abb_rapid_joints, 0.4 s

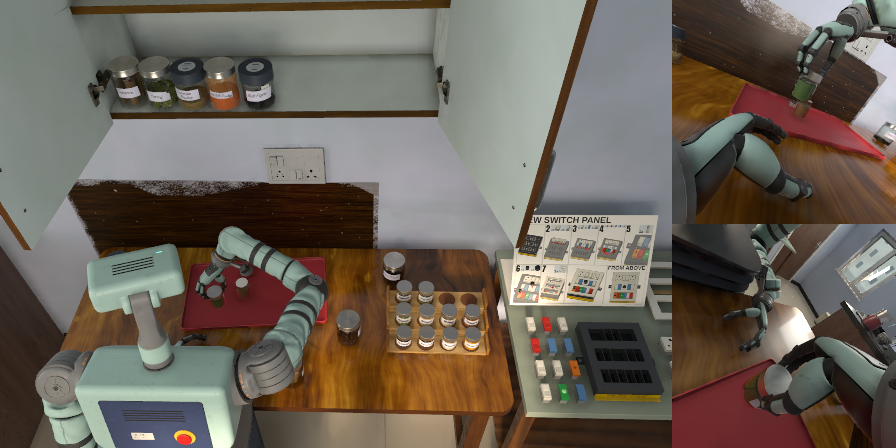R joints 78 34 -54 87 131 -95 -29, 479 5 856, 0 0 -100, -50 87 0, 40, tips 13 11 105, 18 64 106, 4 64 106. L joints -21 2 -21 126 52 -36 34, 346 33 748, 24 -91 -34, -97 -26 0, 66, tips 13 0 104, 18 -78 105, 4 -79 105. Torso joints 167. Base. Camera -562 -459 2267, 68 5 -73, 3 -100 -4
T_ROB_R: MoveAbsJ [78.3,34.3,-54.2,86.6,130.6,-94.5,-29.4], vmax, fine, tool0;
T_ROB_R: g_MoveTo 40.3;
T_ROB_R: Set_thumb [13.2,11.1,104.7];
T_ROB_R: Set_index [17.7,63.8,105.6];
T_ROB_R: Set_middle [3.5,64.3,105.7];
T_ROB_L: MoveAbsJ [-21.3,2.0,-21.0,126.4,51.8,-35.5,34.1], vmax, fine, tool0;
T_ROB_L: g_MoveTo 66.2;
T_ROB_L: Set_thumb [12.6,0.0,104.2];
T_ROB_L: Set_index [17.9,-78.4,105.4];
T_ROB_L: Set_middle [3.9,-79.1,105.1];
Set_torso [166.5];
Set_base [0.0,0.0,0.0];

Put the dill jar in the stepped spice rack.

T_ROB_R: MoveAbsJ [82.7,50.0,-50.7,101.6,128.8,-86.2,-5.4], vmax, fine, tool0;
T_ROB_R: g_MoveTo 25.5;
T_ROB_R: Set_thumb [13.9,24.9,102.7];
T_ROB_R: Set_index [17.4,55.4,104.4];
T_ROB_R: Set_middle [3.7,58.8,104.5];
T_ROB_L: MoveAbsJ [-21.3,1.9,-21.0,126.4,51.7,-35.6,34.1], vmax, fine, tool0;
T_ROB_L: g_MoveTo 66.4;
T_ROB_L: Set_thumb [12.6,-0.1,104.2];
T_ROB_L: Set_middle [3.9,-79.5,105.2];
